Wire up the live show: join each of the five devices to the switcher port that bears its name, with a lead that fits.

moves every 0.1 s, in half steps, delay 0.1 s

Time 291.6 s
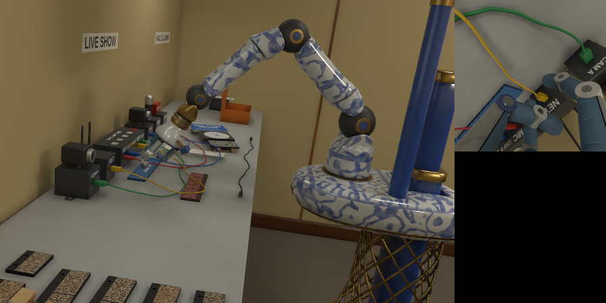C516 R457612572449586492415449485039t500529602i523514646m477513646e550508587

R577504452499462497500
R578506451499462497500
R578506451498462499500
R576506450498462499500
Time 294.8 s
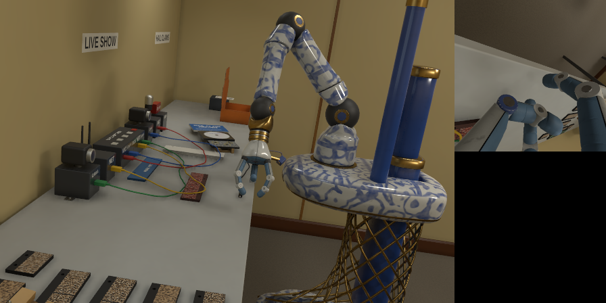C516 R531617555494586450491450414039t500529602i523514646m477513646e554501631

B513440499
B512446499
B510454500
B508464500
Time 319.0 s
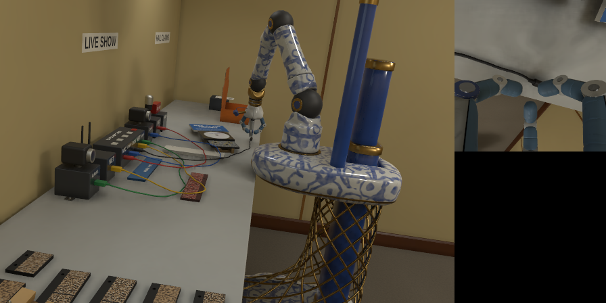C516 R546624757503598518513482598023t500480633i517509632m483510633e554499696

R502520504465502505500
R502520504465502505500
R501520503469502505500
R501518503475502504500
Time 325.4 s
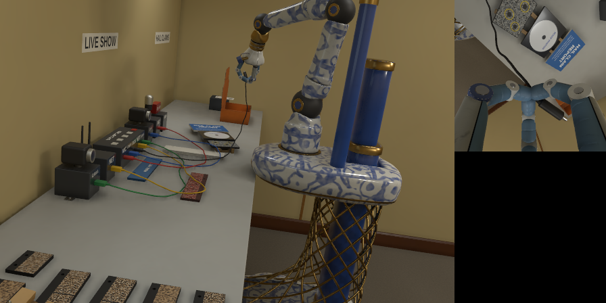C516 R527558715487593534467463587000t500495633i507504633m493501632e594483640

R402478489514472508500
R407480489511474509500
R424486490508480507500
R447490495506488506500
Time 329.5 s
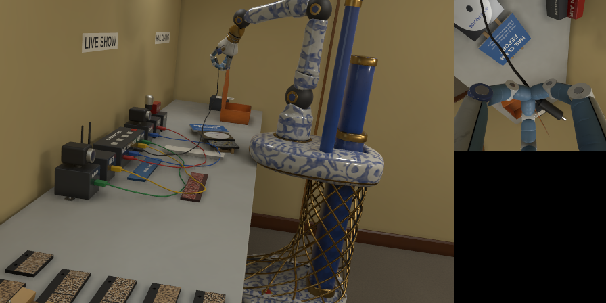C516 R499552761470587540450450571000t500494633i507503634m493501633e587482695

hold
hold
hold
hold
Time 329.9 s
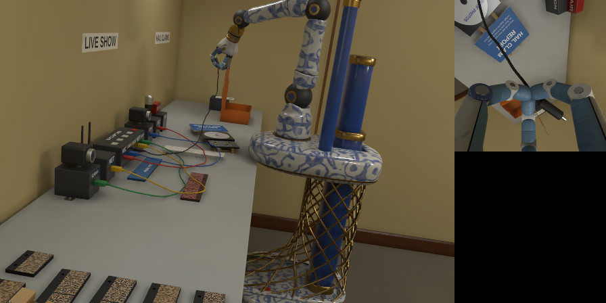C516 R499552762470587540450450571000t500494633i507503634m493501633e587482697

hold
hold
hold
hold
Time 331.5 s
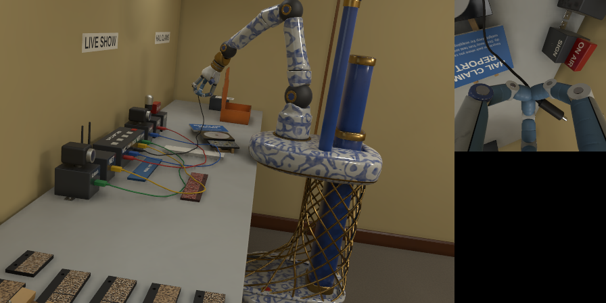C516 R478587766454587518419451533000t500495633i507504634m493501633e565485718

R452580511501462503500
R461564507499470502500
R472546504499478502500
R485524503
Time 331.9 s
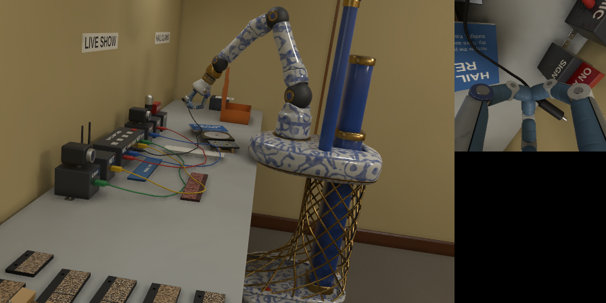C516 R468604768451587506414450511000t500495633i506504634m493501633e554495738

R495508501t500525474i468482457m533484459
Rt500522478i471483464m530485465
Rt500519481i473484470m528487471
R500500500t500516485i477486476m524489477
R500500500500498500500t500514488i480488481m521491482
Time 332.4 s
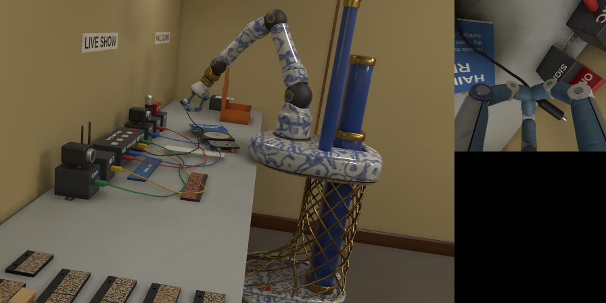C516 R468605768450586505414450510000t500495633i507504634m493501633e553496740

hold
hold
hold
R500510500499500490500
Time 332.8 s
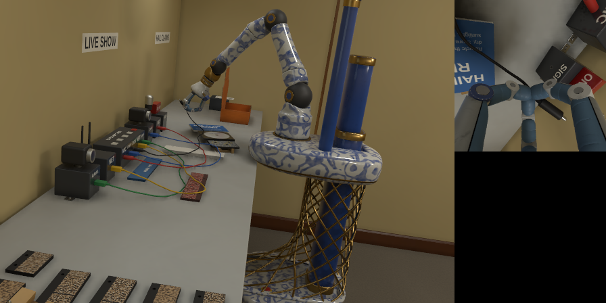C516 R468605768450586505414450509000t500495633i507504634m493501633e553496740

R502520501497500477500
R500526500497498470500
R502524501499498467500t500515486i478487478m523490479
R502524501500500465500
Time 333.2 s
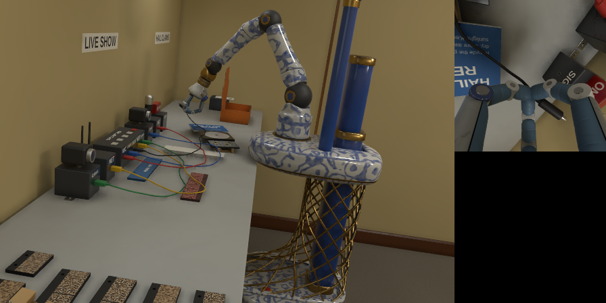C516 R468609768462592503408462510000t500495633i507504634m493501633e546498737

R499524502500500465500t500517485i477487476m524489477e447532495
R498526503499498467500e448538502
R498526503499498467500t500514488i480488481m521491482
R496524500500498465500
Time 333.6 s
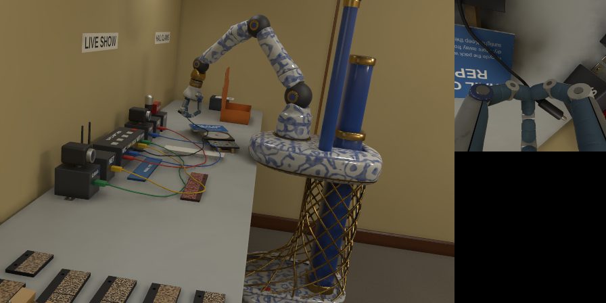C516 R469614769486599501401486509000t500495633i507504634m493501633e535504735

R495524501500498465500
R495524501499500467500
R495526501498500471500
R495526501500498481500
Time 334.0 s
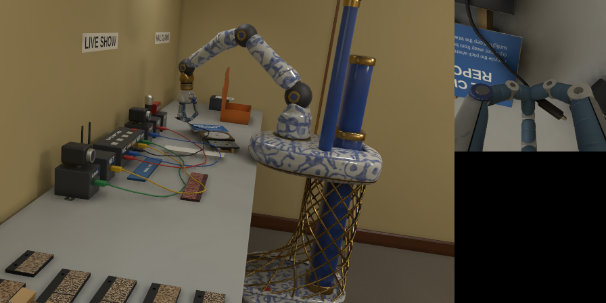C516 R469620769511599500401511508000t500494634i507504634m493501633e523516735

R496524500
R498514499
hold
hold
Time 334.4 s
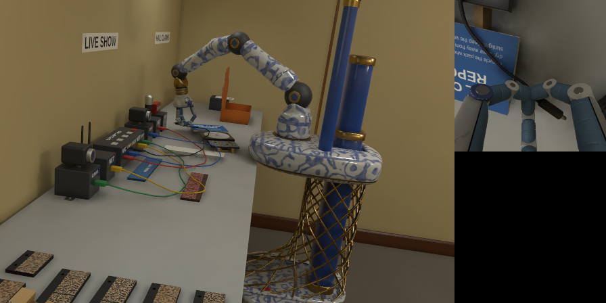C516 R468624769520598499402520507000t500494634i507504634m493501633e518523736

hold
R491498495
R484498488
R479498485
R477496484
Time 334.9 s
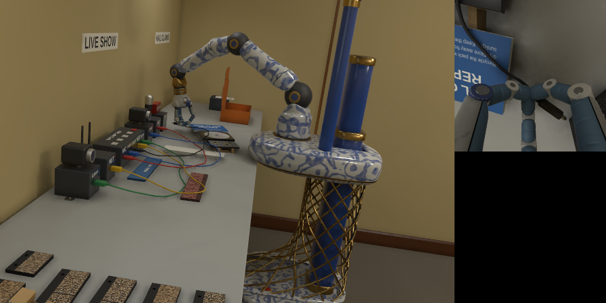C516 R466624767520598499402520507000t500494634i507504634m493501633e517523735

R476496486
R478498487
R480498491
R484498495
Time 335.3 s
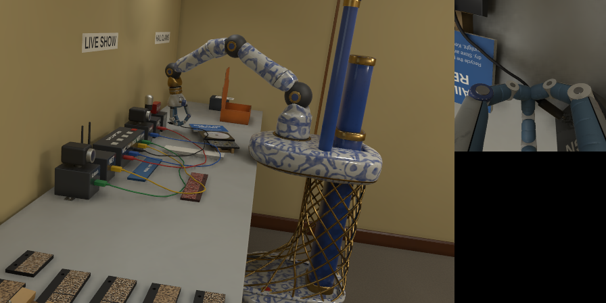C516 R461624764520598499402520507000t500494634i507504634m493501633e515526734

R489498498
R490500501
R487500502
R487498502
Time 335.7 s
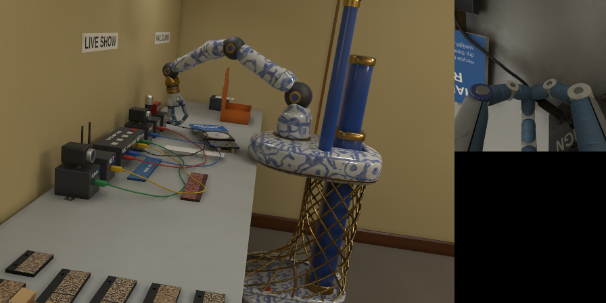C516 R458624764520598499402520507000t500494634i507504634m493501633e514528734

R490498501t500516486i478488478m523490479
Rt500518483i475486473m526489474
R496500500t500516486i478488478m524490479
Rt500514488i481489482m521492483
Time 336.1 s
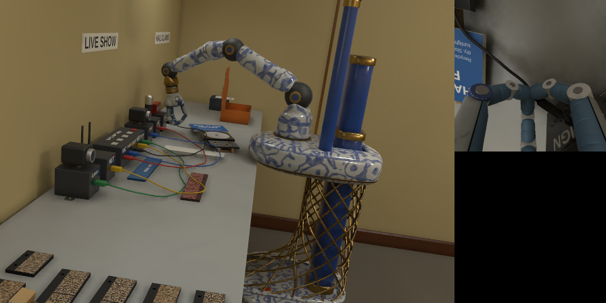C516 R457623764520598499402520507000t500494634i506503634m493500633e513530734

R496498500501500503500t500512490i483491485m518494486
R496498502501502517500t500509493i487493489m515495490
R497498501502502532500t500507495i490495492m511498493
R497496501504502537500t500505496i492497494m509499495
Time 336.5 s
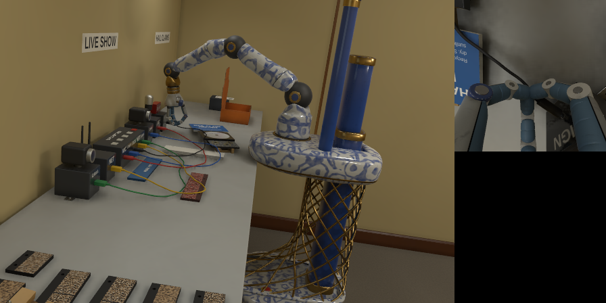C516 R457624765512599500401512508000t500493634i507502634m492500634e514527734

R496496500505500535500
R488496500504500525500
R481496500t500506496m510498495
R476496502500502504500t500507495i491497493m510498494
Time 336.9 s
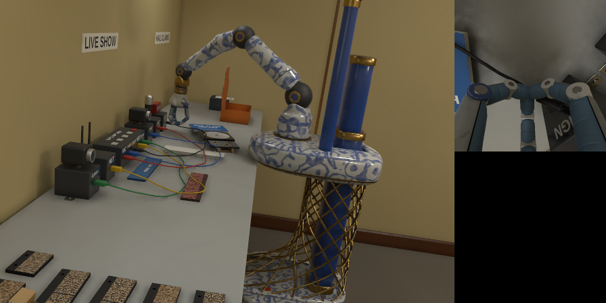C516 R456623765492600503401492509000t500492634i507501634m492500633e522516734

R473496503t500508495i490498493m511499494
R476496502t500510494i488499492m512499493
Ri487499491m513499492
Rm514499492
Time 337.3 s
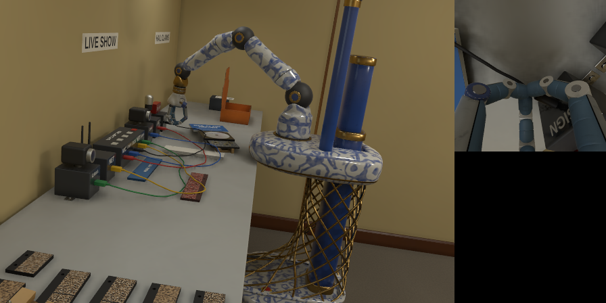C516 R454623765492600502401492510002t500491634i508498634m492497633e521517734

Rt500512493i486499490m515499491
R486498501i485498489
R494498499t500513492m516498490
R501498498i484497488m516498489
R508500498t500513491i483497487m517497488
R513500498t500513491i483495486
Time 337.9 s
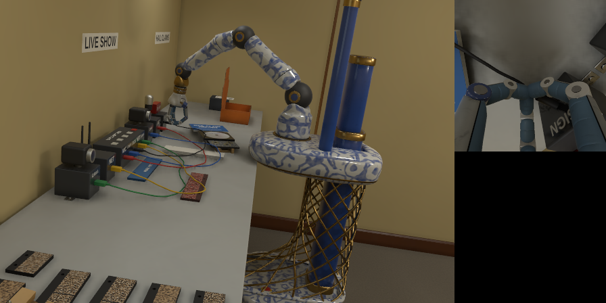C516 R455623765491600502401491510000t500492634i507500634m493499633e522516734

R510500499m517494487
Rt500513490i484491485m517493486
Rm518492485
Rt500513490i483491484
R502498501t500514489i482490483m519491484
Ri482490482m519491483
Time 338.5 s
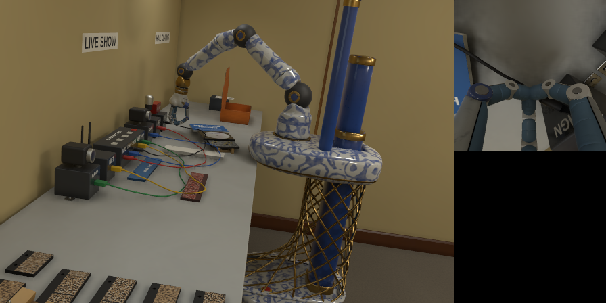C516 R456623764491600503401490509000t500494633i505503634m494501633e523515734

Rt500515488i481489481m520491482
Rt500514489i482490482m519491483
Rt500506493i490495489m511496490
Rt500493498i504503496m497504497
Rt500486500i512507499m489509500
Rt500487501
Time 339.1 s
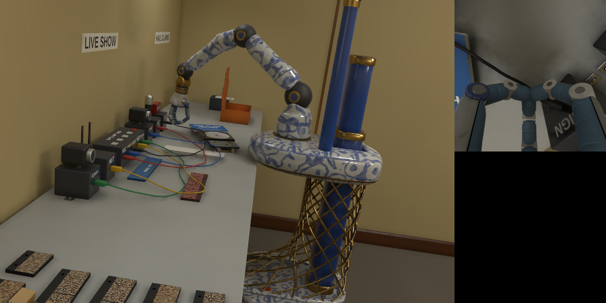C516 R457623764491600503401491510002t500490631i507504631m492503631e523515734

Ri508505502
hold
hold
Rt500501500m500499500
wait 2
R505478499
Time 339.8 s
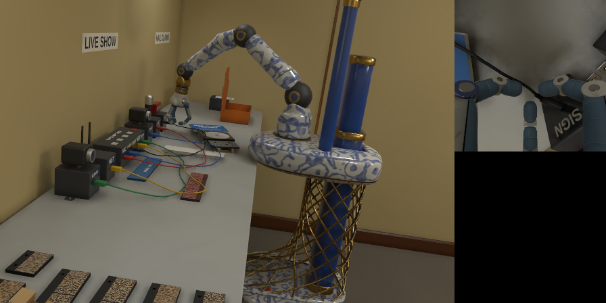C516 R456623764491600503401491510024t500480632i517510633m483510633e523515734

R514454499
R530426497
R542410495
R560408493
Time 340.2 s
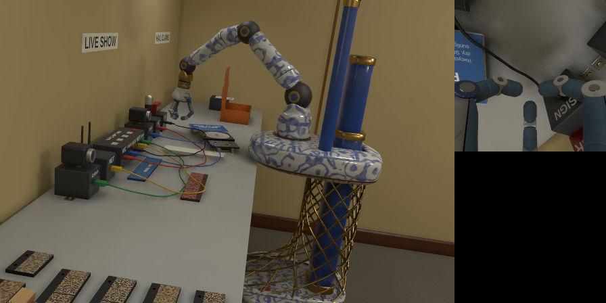C516 R461611764490599503401490510023t500481632i517510633m483509633e531505731

R567420493
R546452497
R515482497
hold
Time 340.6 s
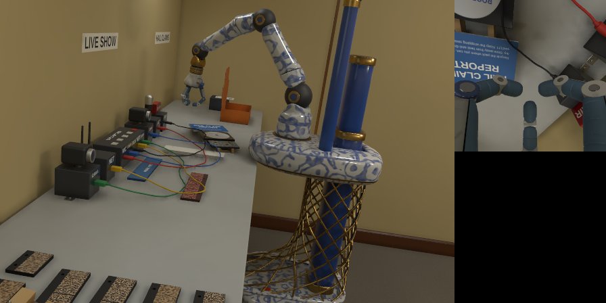C516 R471598763490599503401490509023t500481632i517510633m483509633e541497728

R500500500
R504498500t500497500i502501500m498502500
R519486500t500491500i507504500m493505500
R534472497t500487502i512506502m488507502
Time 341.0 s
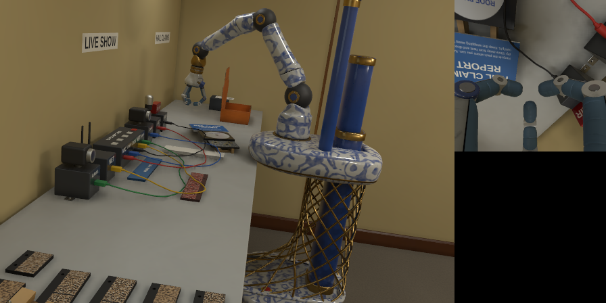C516 R472598763491600503401490509024t500480632i517510633m483510633e541497727

R544464496t500487506i515508508m485508508
R545464494t500485513i516509514m484509514
R542464495t500484511i516509511m484509511
R544464496t500483506i515509505m485509505
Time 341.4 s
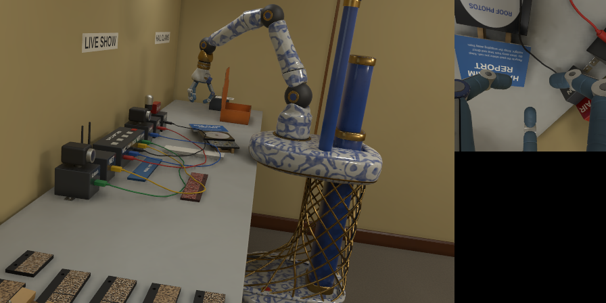C516 R481590762490599503401490509067t500460643i537521644m463521644e551490723

R544466496t500484502i514508501m486508501
R544466496t500481500i515509500m485509500
R541466497t500481500i515509500m485509500
R539468497t500482500i516509500m484509500
